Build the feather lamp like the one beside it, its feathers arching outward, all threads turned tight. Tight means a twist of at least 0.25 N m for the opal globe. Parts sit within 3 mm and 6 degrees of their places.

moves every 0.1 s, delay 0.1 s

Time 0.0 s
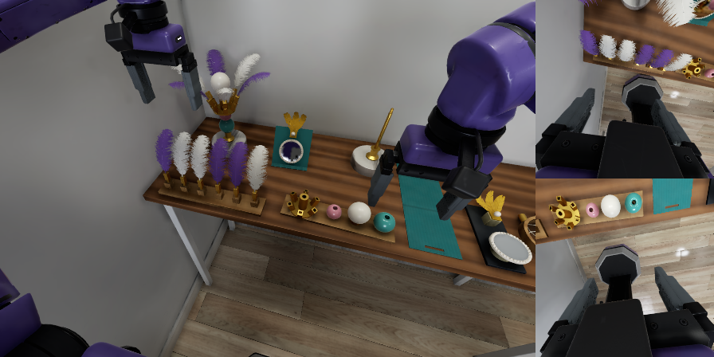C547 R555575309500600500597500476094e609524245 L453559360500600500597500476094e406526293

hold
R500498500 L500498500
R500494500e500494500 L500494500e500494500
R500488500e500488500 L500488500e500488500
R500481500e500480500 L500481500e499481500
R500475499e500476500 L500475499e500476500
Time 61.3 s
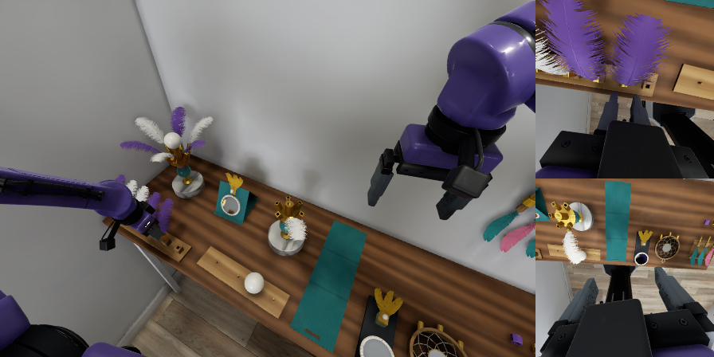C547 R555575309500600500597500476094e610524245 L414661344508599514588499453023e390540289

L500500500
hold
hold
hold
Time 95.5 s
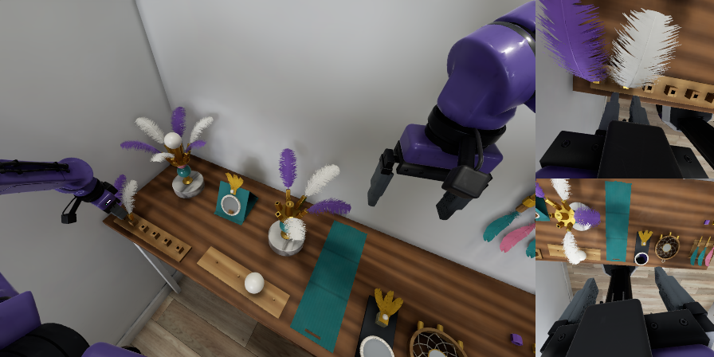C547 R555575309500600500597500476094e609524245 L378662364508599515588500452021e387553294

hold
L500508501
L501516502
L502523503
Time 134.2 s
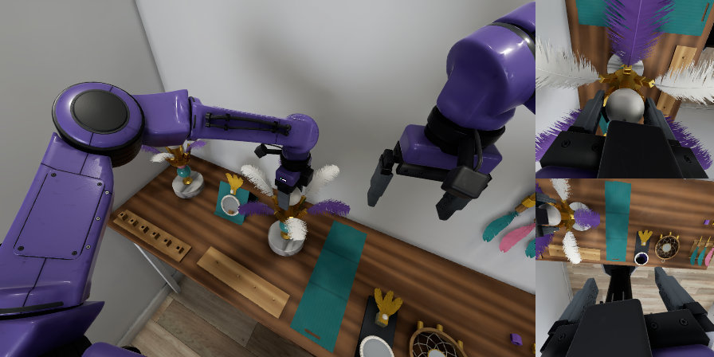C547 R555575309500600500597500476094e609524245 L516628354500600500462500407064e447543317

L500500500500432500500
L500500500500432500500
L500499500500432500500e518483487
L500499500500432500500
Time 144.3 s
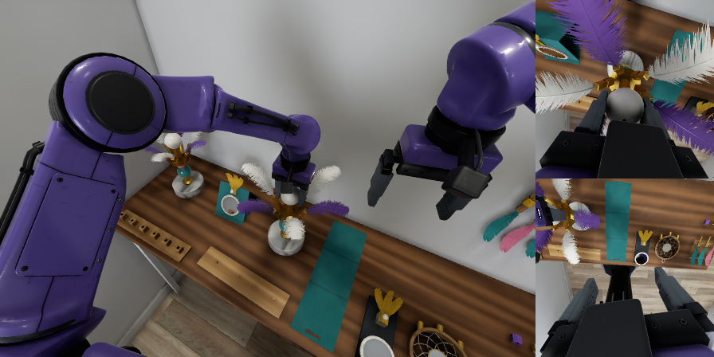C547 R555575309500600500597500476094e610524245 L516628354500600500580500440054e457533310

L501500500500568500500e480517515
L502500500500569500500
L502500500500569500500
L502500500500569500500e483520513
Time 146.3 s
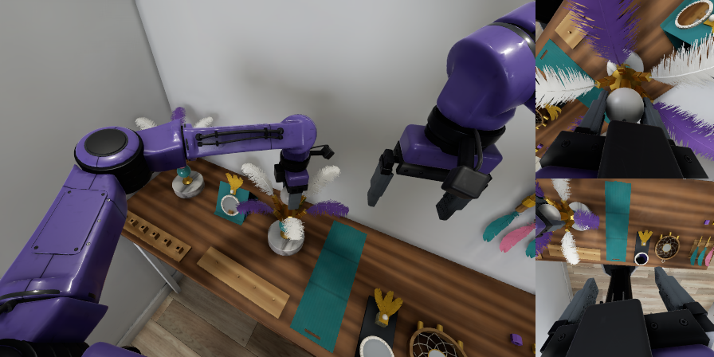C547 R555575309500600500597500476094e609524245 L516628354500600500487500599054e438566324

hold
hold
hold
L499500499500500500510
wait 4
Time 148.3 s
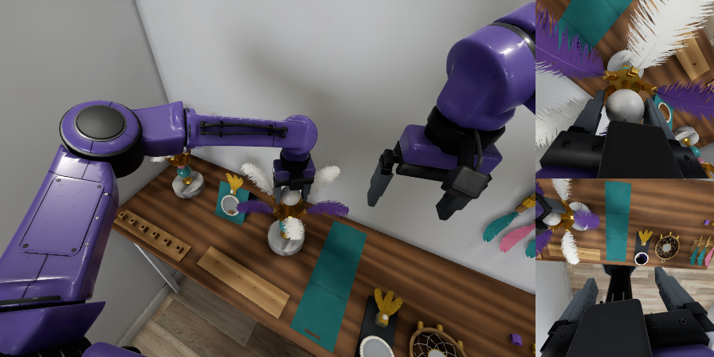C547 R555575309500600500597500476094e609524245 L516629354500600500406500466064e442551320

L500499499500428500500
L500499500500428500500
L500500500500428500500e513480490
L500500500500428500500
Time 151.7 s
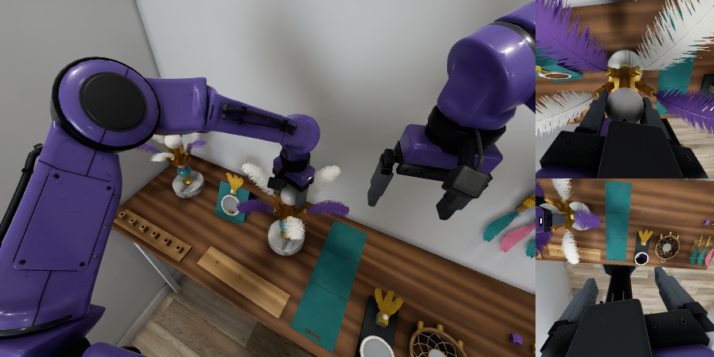C547 R555575309500600500597500476094e610524245 L516628354500600500557500418054e453536313

L501501500500565500500
L501501499500565500500
L502501499500566500500e486520512
L502501499500566500500
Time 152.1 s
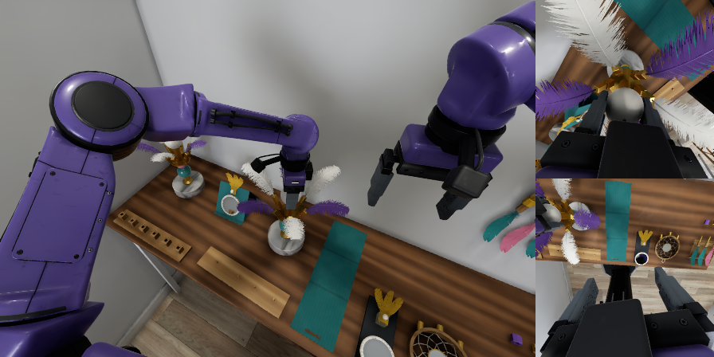C547 R555575309500600500597500476094e610524245 L515628354500600500481500402054e447542317

L502501499500566500500
L501501499500566500500e488522509
L501501499500566500500
L501501498499566500500
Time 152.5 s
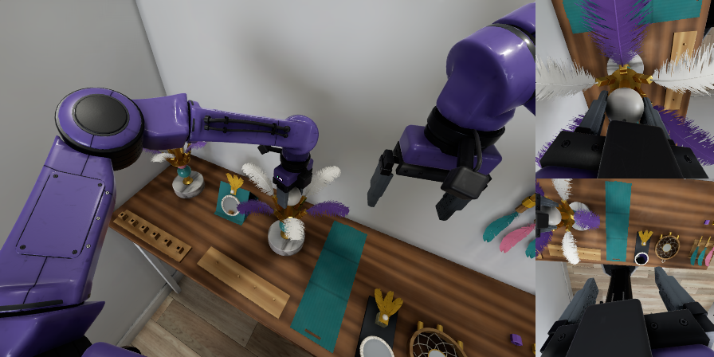C547 R555575309500600500597500476094e610524245 L516629355500600501416500445054e443550320

L501502498499566500500e492522507
L501502498499562500500
L501503498499557500500
L501503498499549500500
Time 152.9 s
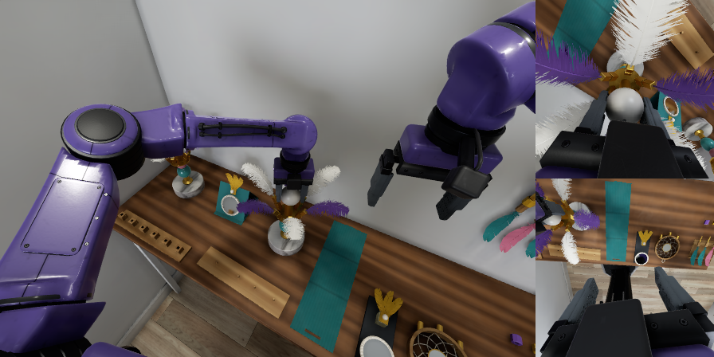C547 R555575309500600500597500476094e610524245 L516629355500600501402500520054e440556322

L500503498499542500500e496514503
L500504498499534500500
L500504498500529501500
L500504498500523501500
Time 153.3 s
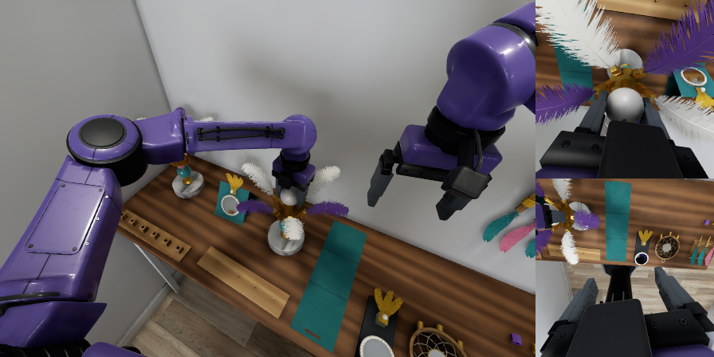C547 R555575309500600500597500476094e609524245 L516629355500600500423500564054e439560323

L500504498500519501500
L500504498500513501500
hold
hold
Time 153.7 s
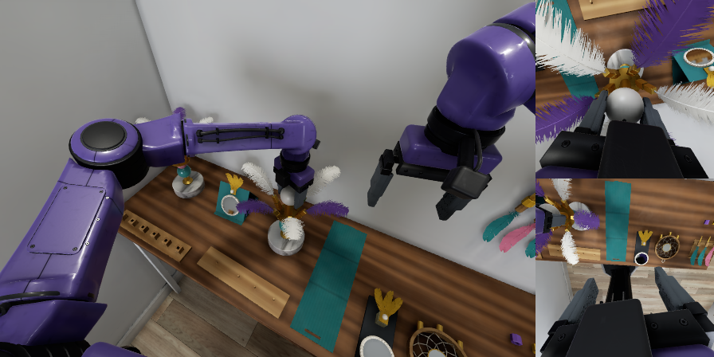C547 R555575309500600500597500476094e609524245 L516629355500600500438500579054e439561323

hold
L500504499500504501500
L500504499500507501500
L500504499500510501500e500507501
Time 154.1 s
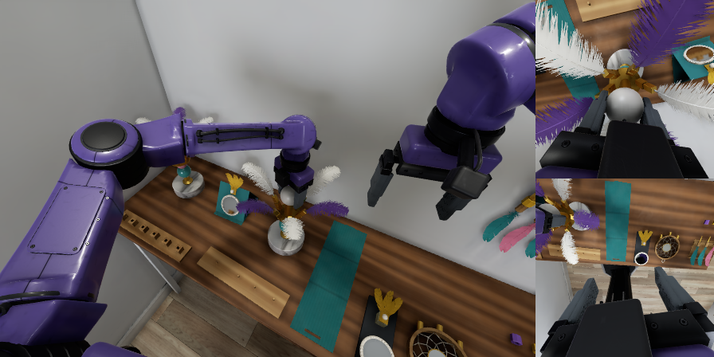C547 R555575309500600500597500476094e609524245 L516629355500600500440500580054e439561323

L500504499500509501500
L500504499500507501500
hold
hold
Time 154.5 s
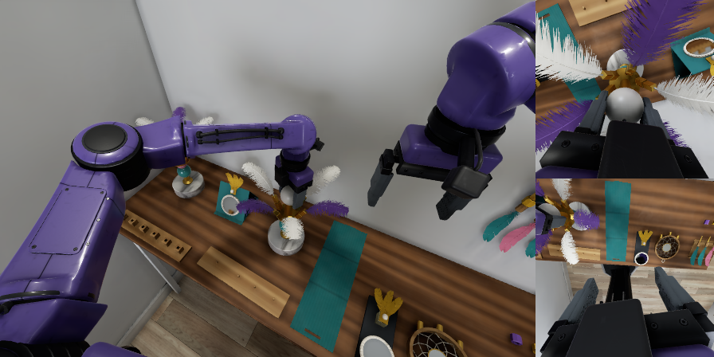C546 R555575309500600500597500476094e609524245 L516628355500600500447500585054e439563323

hold
L500500500500500500500
hold
hold
hold
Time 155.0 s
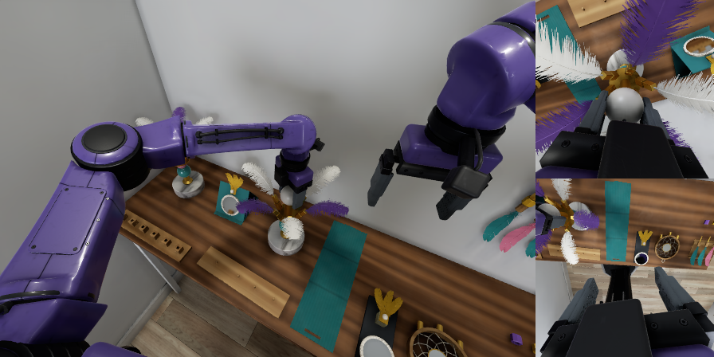C547 R555575309500600500597500476094e609524245 L516628355500600500447500585054e438562323

L500500500500500500515
hold
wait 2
L500496500
L500487499500501501500
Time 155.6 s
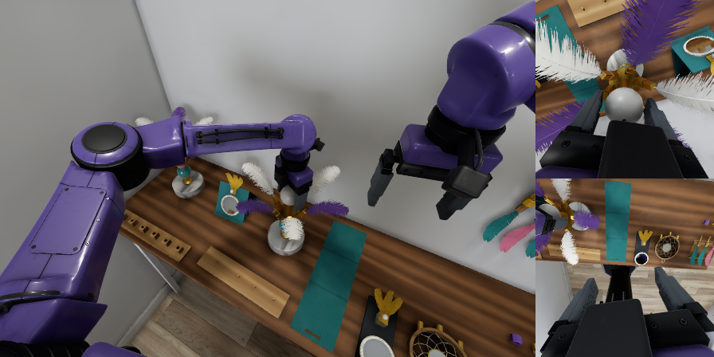C547 R555575309500600500597500476094e609524245 L516628355500600500447500585069e438562323

L499474498
L498461498
L489454496500497500500
L470454491500490500500e469476490
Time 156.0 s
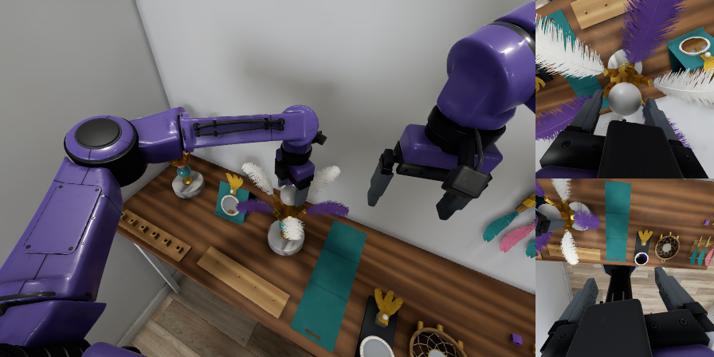C547 R555575309500600500597500476094e609524245 L515619354500600500448499585069e437556322

L449459485500483500500
L433465481499477500500
L425469478499474500500
L422473477499473500500
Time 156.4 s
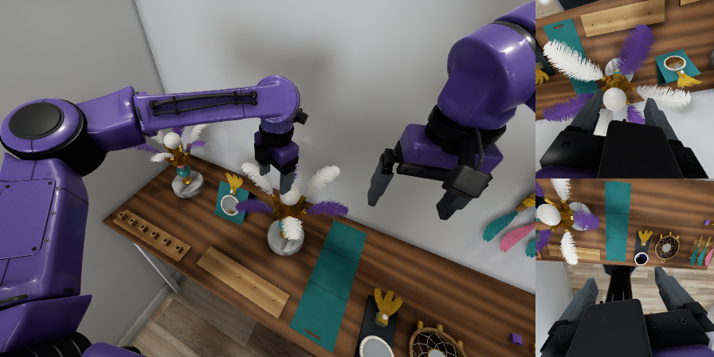C547 R555575309500600500597500476094e609524245 L498605349500600501432500573069e417548315

L423476476499473500500e433496461
L425480476499474501500e436505458
L432486478499476501500
L446496483499481501500
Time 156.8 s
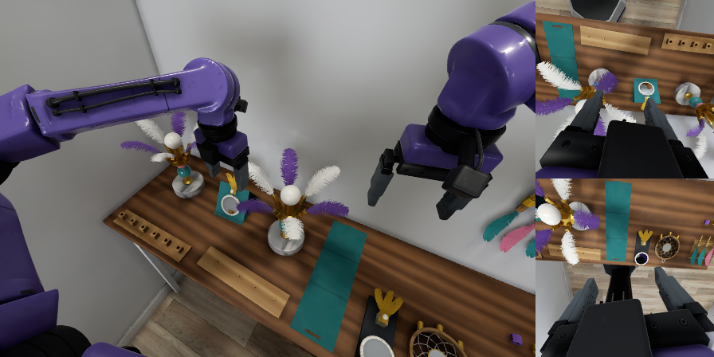C547 R555575309500600500597500476094e609524245 L472596341501600501412500548069e395548300

L464504489499487501500
L482506494
hold
hold
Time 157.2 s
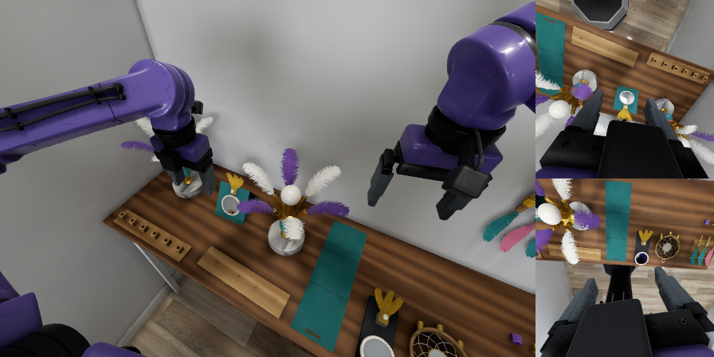C547 R555575309500600500597500476094e610524245 L460597337500600501406500534069e388552294

L500500500
hold
hold
hold
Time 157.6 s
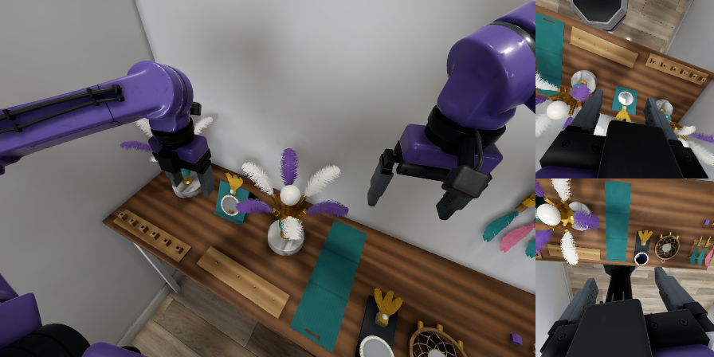C547 R555575309500600500597500476094e609524245 L459597337500600500406500534069e388551294

hold
hold
hold
hold
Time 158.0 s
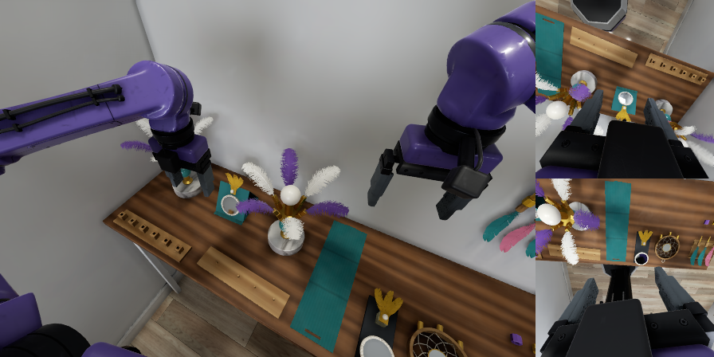C547 R555575309500600500597500476094e609524245 L459597337500600500406500534069e388551294

hold
hold
hold
hold
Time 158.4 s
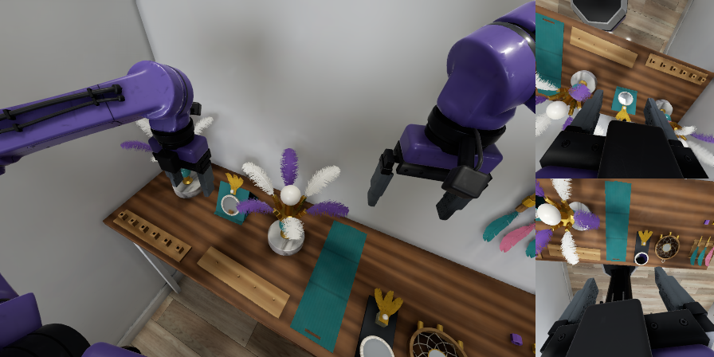C547 R555575309500600500597500476094e609524245 L459597337500600500406500534069e388551294

done
